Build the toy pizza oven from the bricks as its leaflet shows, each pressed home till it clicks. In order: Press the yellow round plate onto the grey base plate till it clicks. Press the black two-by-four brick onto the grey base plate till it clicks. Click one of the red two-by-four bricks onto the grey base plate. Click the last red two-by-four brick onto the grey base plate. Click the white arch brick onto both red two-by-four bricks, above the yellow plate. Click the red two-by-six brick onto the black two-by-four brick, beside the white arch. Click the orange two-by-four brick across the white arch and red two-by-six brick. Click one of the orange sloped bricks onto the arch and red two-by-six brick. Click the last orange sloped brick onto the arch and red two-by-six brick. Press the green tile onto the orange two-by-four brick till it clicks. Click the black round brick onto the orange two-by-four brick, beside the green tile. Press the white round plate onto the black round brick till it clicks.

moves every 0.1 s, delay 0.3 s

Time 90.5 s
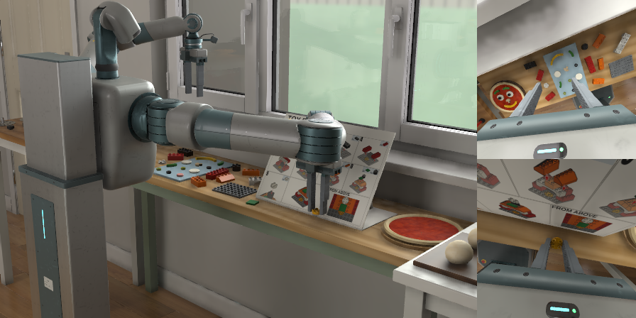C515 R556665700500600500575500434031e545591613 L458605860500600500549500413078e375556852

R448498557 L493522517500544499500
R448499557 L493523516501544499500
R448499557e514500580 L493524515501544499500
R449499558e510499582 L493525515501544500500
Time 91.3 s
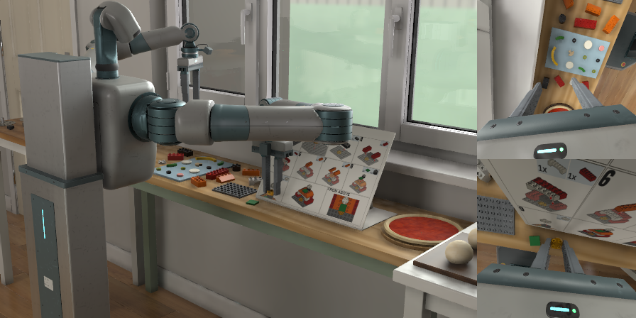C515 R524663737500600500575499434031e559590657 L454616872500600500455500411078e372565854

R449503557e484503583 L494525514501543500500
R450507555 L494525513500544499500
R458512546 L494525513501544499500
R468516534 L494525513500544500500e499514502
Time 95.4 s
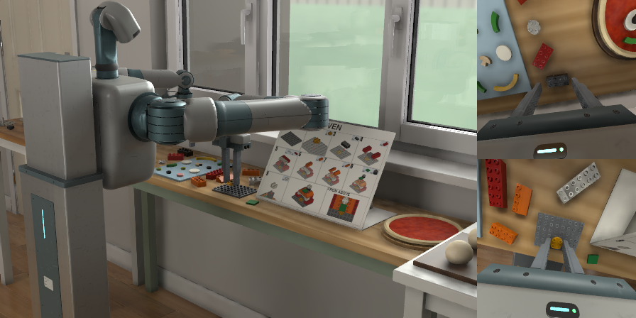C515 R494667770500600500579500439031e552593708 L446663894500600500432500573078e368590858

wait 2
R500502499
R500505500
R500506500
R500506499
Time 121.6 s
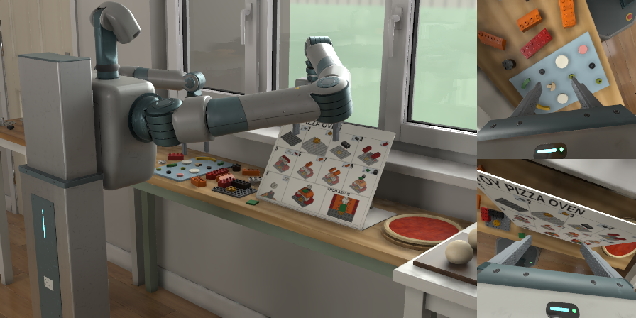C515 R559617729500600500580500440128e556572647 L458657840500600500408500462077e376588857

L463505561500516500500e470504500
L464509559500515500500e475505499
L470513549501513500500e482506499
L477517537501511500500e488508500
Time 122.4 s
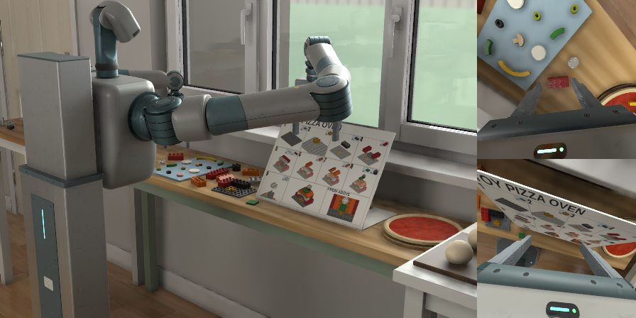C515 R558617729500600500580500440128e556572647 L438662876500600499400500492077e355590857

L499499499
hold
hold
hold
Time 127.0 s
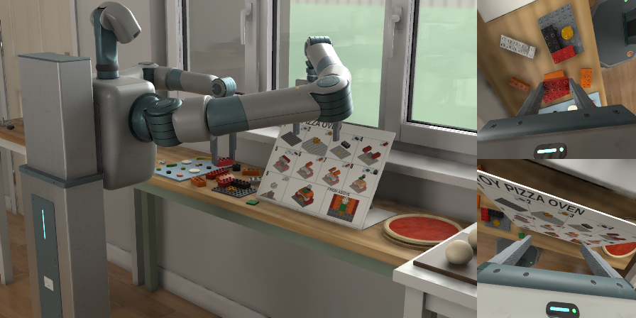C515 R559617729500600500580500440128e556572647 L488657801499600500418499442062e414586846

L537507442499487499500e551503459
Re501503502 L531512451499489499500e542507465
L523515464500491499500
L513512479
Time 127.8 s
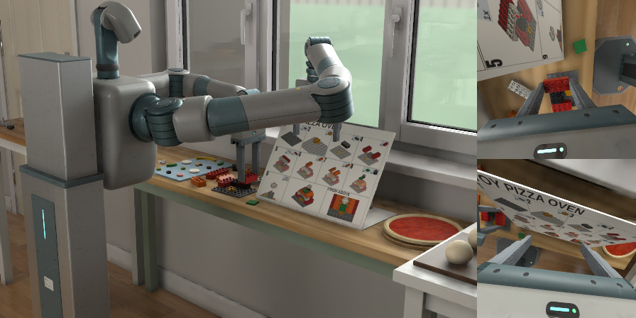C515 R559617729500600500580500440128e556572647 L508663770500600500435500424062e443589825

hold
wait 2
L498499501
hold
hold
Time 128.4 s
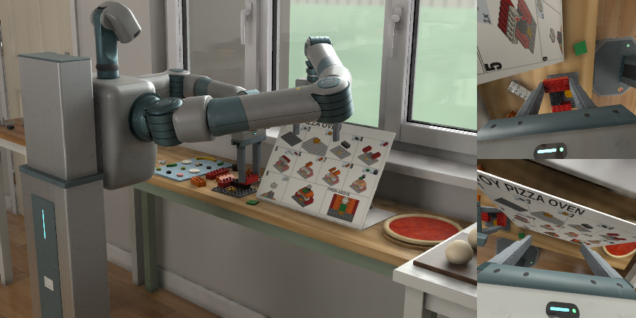C515 R559617729500600500580500440128e556572647 L509663769500600500435500424062e444589824

hold
L499499500
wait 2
L498500498
L498502496499501500500
L498507495
L498512497
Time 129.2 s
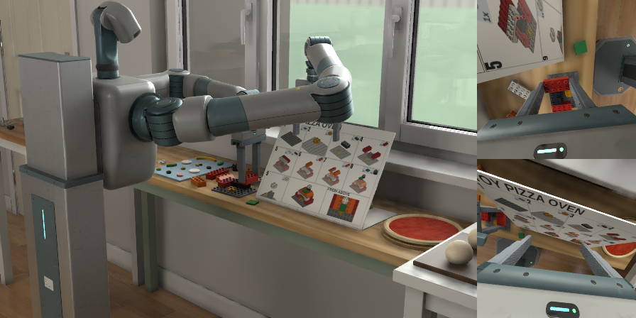C515 R559617729500600500580500440128e556572647 L508663770500600500435500424062e444589825

L498514499
L498513501
L498509501
L498506501
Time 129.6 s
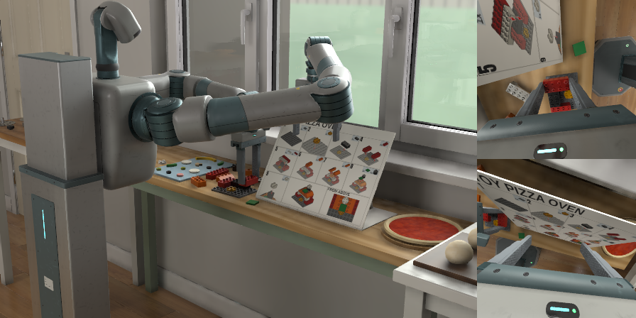C515 R559617729500600500580500440128e556572647 L508665769500600499434500425062e444591824

L498505500
L499505500
L499505500
L499504500
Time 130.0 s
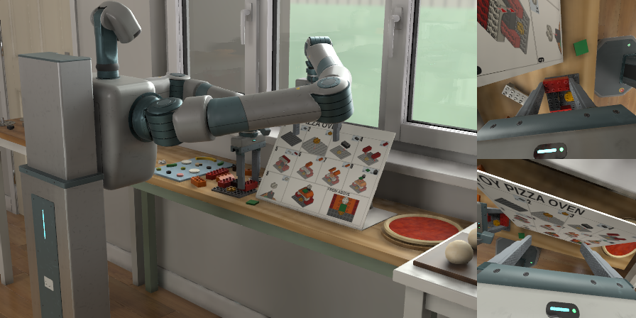C515 R559617729500600500580500440128e556572647 L508669769500600499434500425062e444593825

L499503500
hold
hold
L499503500500500500510
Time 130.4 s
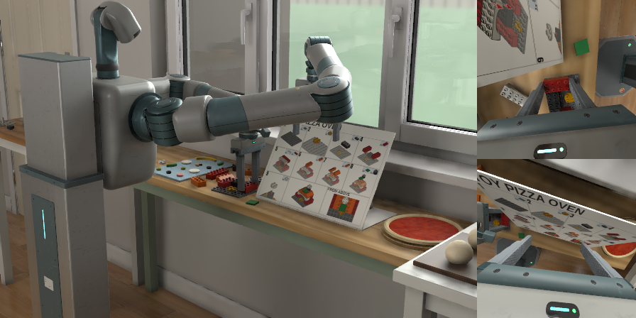C515 R559617729500600500580500440128e556572647 L508670769500600499434500425062e444594825

L499503500500500500508
hold
hold
L498489500
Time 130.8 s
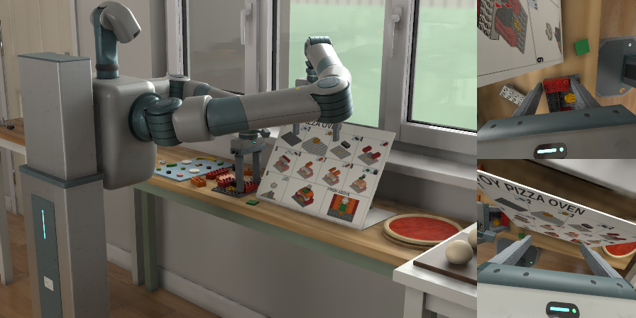C515 R559617729500600500580500440128e556572647 L508671769500600500434500425072e444594824

L498474500
L499469500
hold
L498493500500500500472
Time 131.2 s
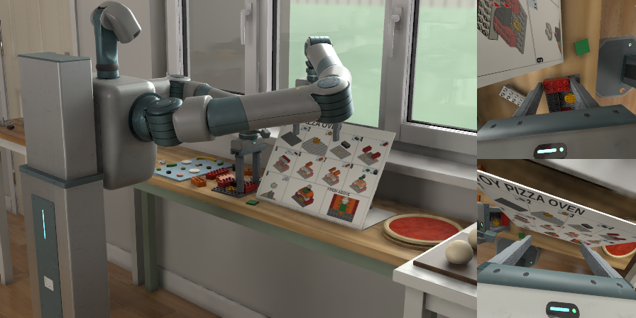C515 R559617729500600500580500440128e556572647 L508670769500600500434500425070e444595824

L498504500
L498510500
L499514500
L499516500
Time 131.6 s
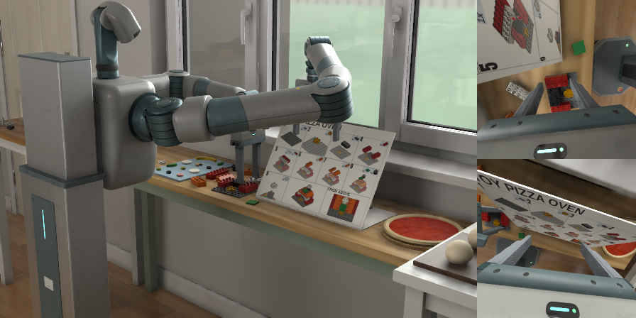C515 R559617729500600500580500440128e556572647 L508663769500600500434500425053e444590825

L499517500
L499518500
L499517500
hold
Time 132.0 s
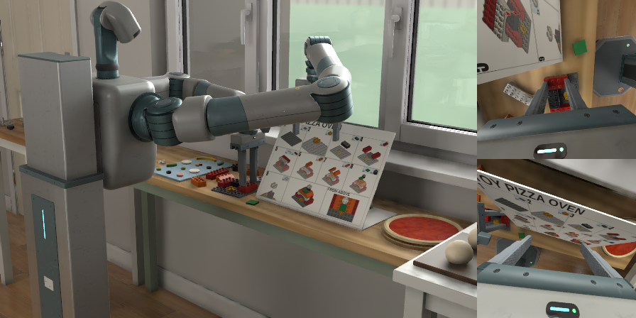C515 R558616729500600500580500440128e556572647 L508666769500600499434500425042e443593825

hold
L499502501e499498501
L499489502500499500500
L502476507500494500500
L505466513500488500500
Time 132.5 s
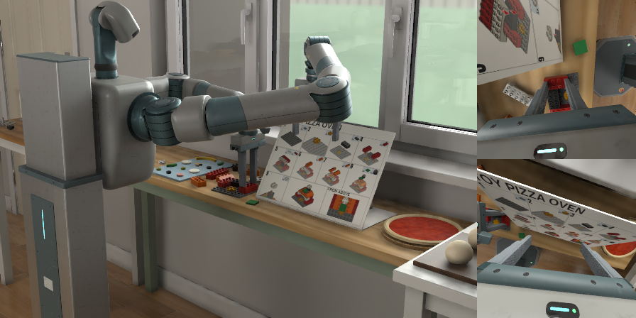C515 R558617729500600500580500440128e556572648 L508667769500600500434500425042e444593824

L510468523500479499500
L515480532500472500503
L519491540500467500500
L521499543500465500500
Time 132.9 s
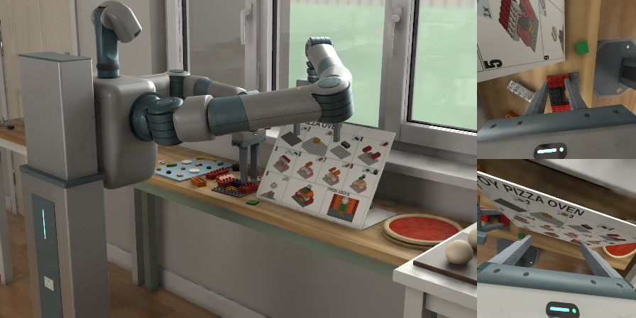C515 R559617729500600500580500440128e557572647 L509662771500600500438500422042e443589825

L520505543500464500500e499502501
L519510541500465499500
L515514533500469499500
L510516523501476499500
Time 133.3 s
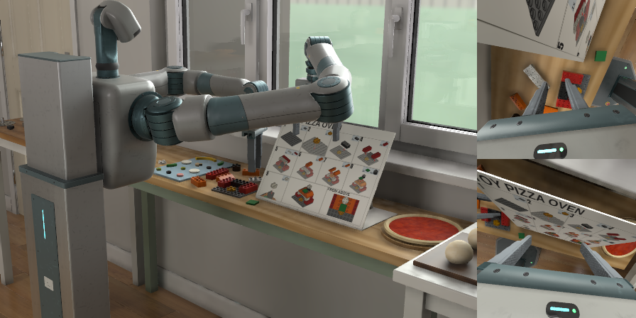C515 R559617729500600500580500440128e556572647 L515657782500600500467500406045e442587826

L505513512501485500500
hold
hold
L499500500500499499500
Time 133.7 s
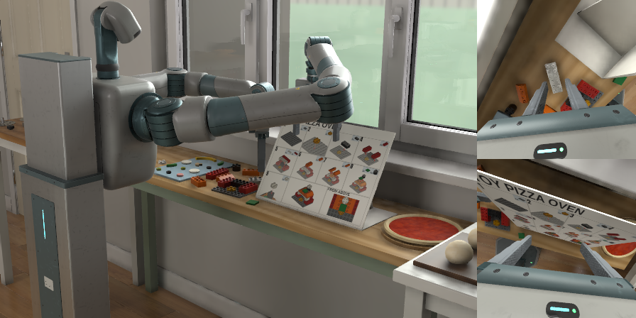C515 R559617729500600500580500440128e556572647 L520661793500600499502499400045e442589827

hold
hold
hold
L499510499
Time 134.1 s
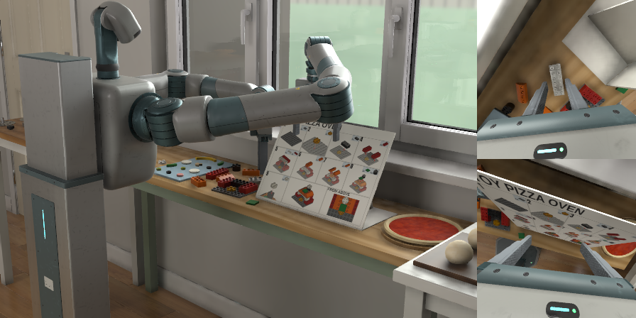C515 R559617729500600500580500440128e556572647 L521663794500600500509500400045e442590826

L499520498
L499525498
L499522499
L499514499
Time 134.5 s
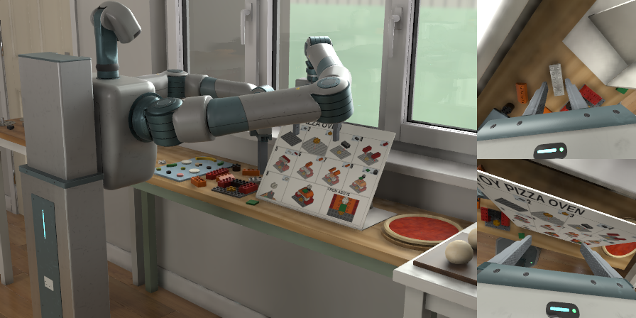C515 R559617729500600500580500440128e556572647 L521664795500600500509500400045e442590827

hold
L499502500
hold
L499500500500500500473
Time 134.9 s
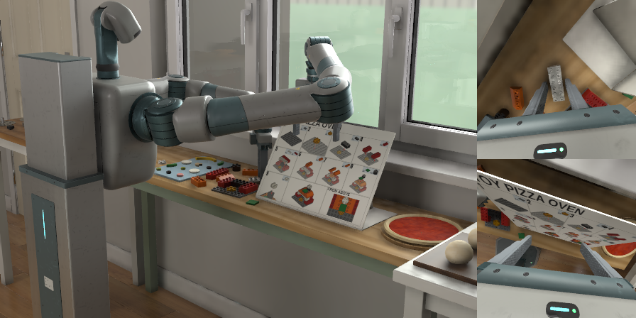C515 R559617729500600500580500440128e556572647 L521671794500600500509500400045e442595826

L498499500
hold
L498499500
hold
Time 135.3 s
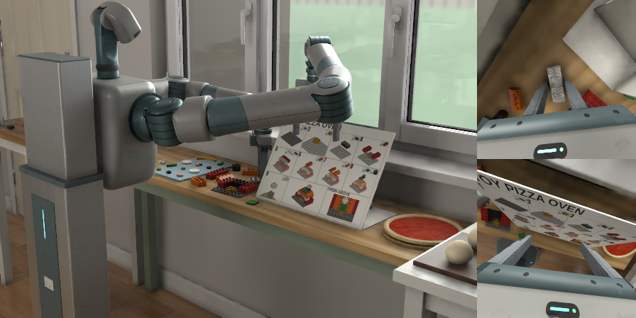C515 R559617729500600500580500440128e556572647 L521672794500600500509500400031e442596826

hold
L499490500
L498480499500501500500
L494466495500506500500e499480502
L487460490500513500500e496474504
L476464482500522500500
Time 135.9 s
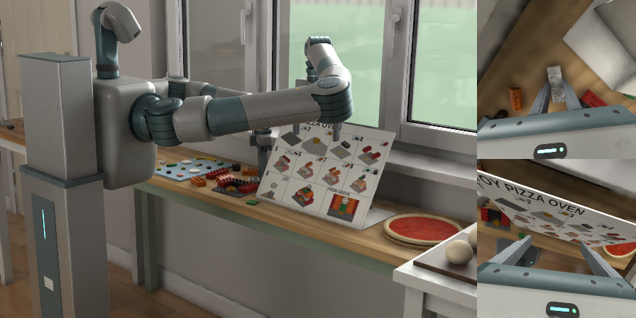C515 R559617729500600500580500440128e556572647 L521672794500600500509500400030e442596826

L467473475500529500500
L461485469500533500500
L458493467500535501500
L457500466500535501500
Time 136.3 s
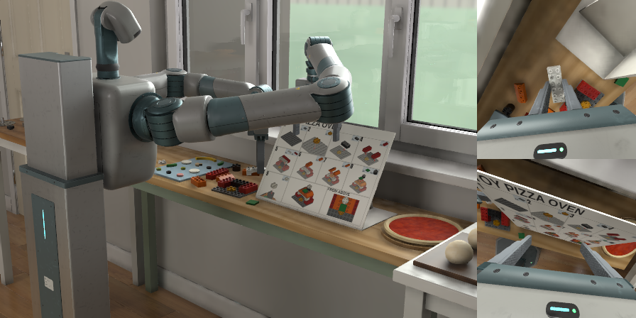C515 R559617729500600500580500440128e556572647 L518661792501600500498500400030e440588828

L458506467500534501500
L466512473499530501500
L475516481499525501500
L486513489499516501500
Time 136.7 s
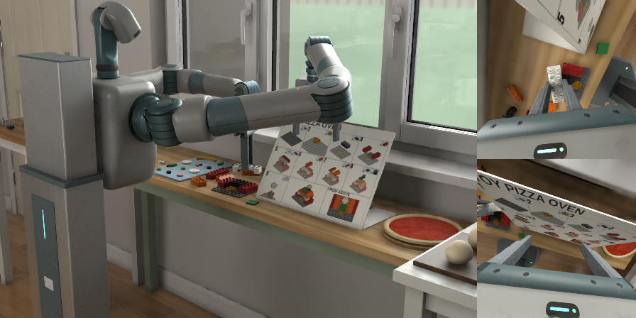C515 R559617729500600500580500440128e556572647 L506658782501600501461501408030e436586831

hold
L497502498
hold
hold
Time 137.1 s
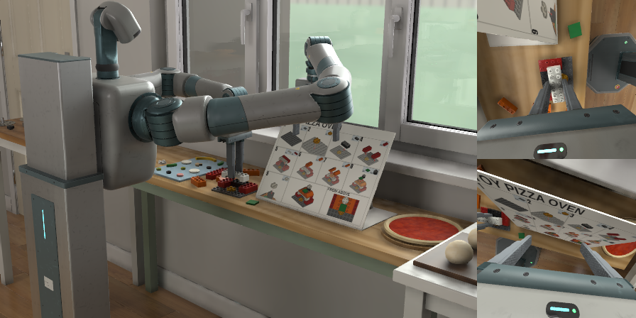C515 R559617729500600500580500440128e556573647 L497662774500600500436500423030e435590833

hold
L499502500
L499505500e501501499
L499507500
L499507500
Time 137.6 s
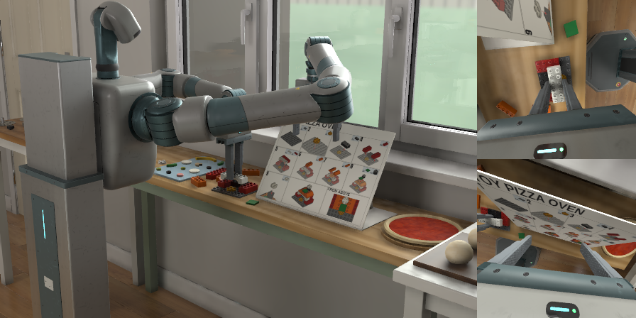C515 R559617729500600500580500440128e556572647 L496663774500600500434499425030e435590833

L499507500
L499507500
L499508500
L499510500
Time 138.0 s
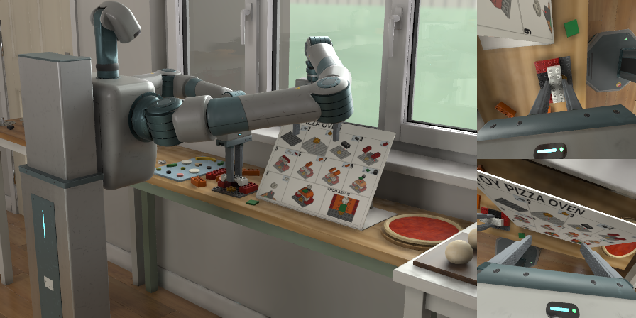C515 R559617729500600500580500440128e556572647 L496665774500600500434499425030e435590833

L499509500
hold
L499504500
L499501500
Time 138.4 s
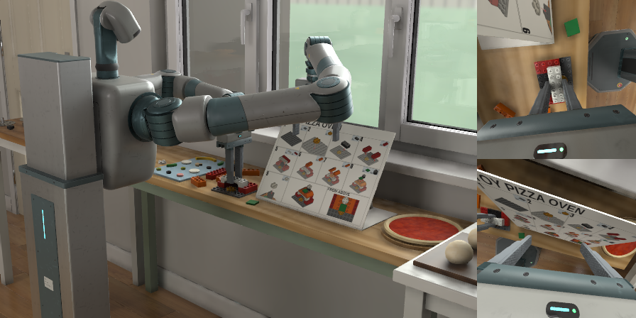C515 R559617729500600500580500440128e556572647 L496666774500600500434500425030e435591833

L499500500
hold
L499500500500500499500
hold
hold
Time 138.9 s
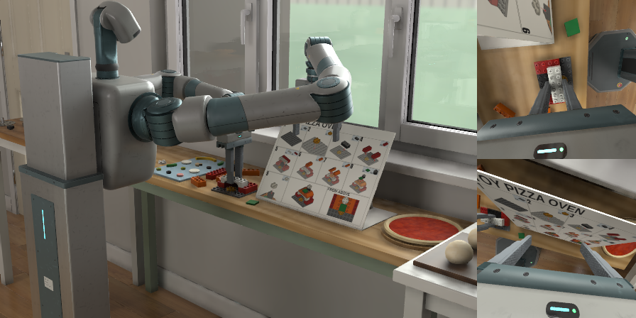C515 R559617729500600500580500440128e556573647 L496666774500600500434500425030e435591832

hold
L499500500500500499510
L499500500500500500508
hold
hold
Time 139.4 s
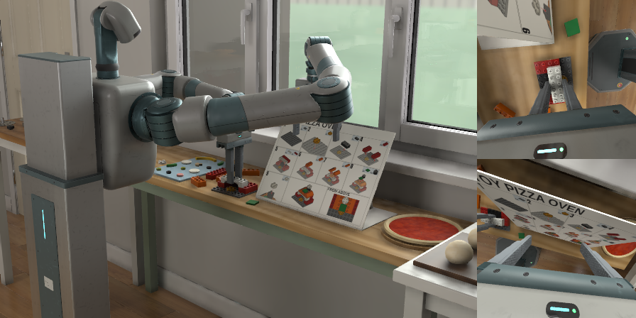C515 R559617729500600500580500440128e556572647 L496666774500600500434500425030e435591832

L498492500
L498480501
L496468509
L491462523500499499500
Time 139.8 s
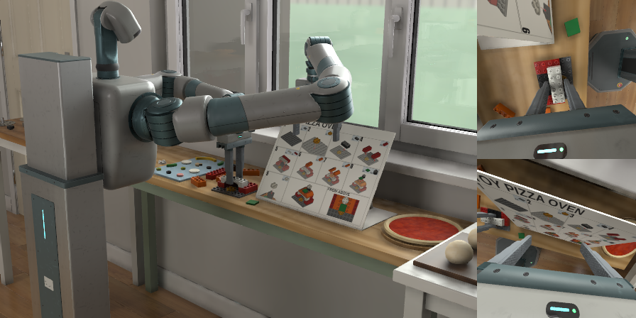C515 R559617729500600500580500440128e556572647 L496666774499600500434500425038e435591832

L485468539
L479481553500498500500
L476496561500498500540e455497529
L476507565500497500540
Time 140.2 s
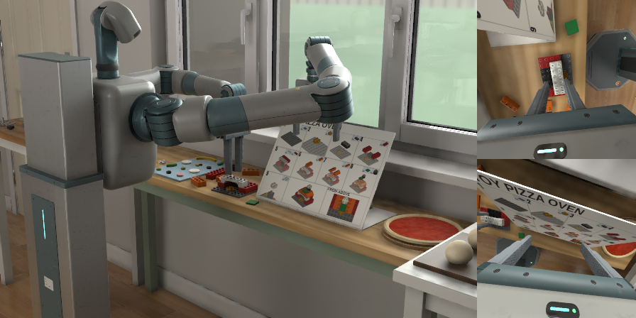C515 R559617729500600500580500440128e556572647 L495657778500600500434500425038e433587834

L476513565500498500540
L476517565500497500531
L477519558
L481520548
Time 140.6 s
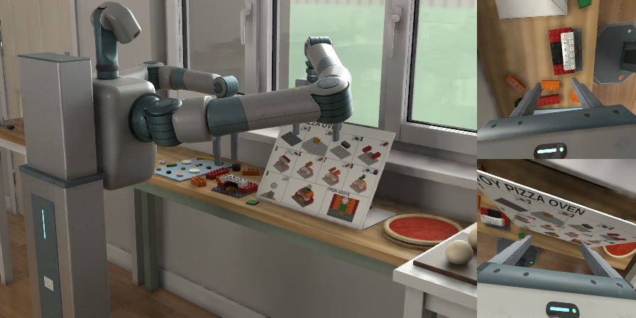C515 R559617729500600500580500440128e556573647 L488655797500600500436500423092e419585843

L486516533501499500500
L492510519
hold
hold
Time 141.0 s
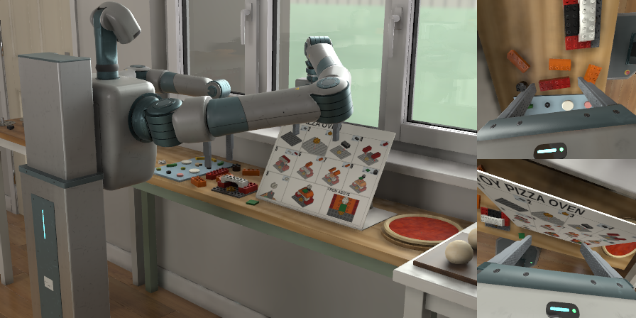C515 R559617729500600500580500440128e556573647 L482662815500600499438500422109e405589850

hold
hold
L500510497
L500519496500501500500
L500525495
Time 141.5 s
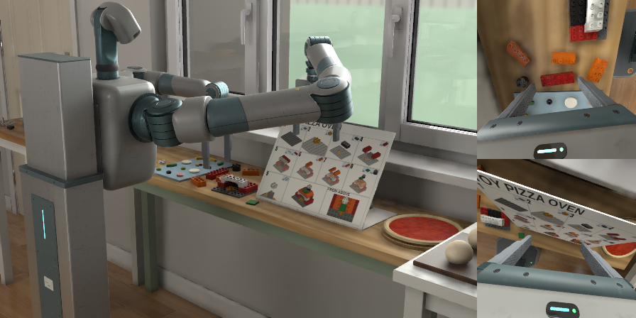C515 R559617729500600500580500440128e556573647 L480664818500600500438500421109e402591851

L499522498e502511499
L499514499
L499507500
hold
